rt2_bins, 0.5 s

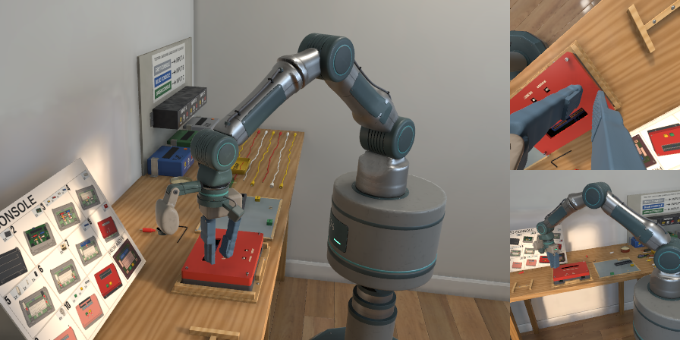R 601 345 85, 1 0 -100, 96 28 0, 22. Base. Camera 745 1328 660, -22 -91 -35, -98 22 4

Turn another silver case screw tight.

0 102 141 128 128 129 202 193 128 128 128
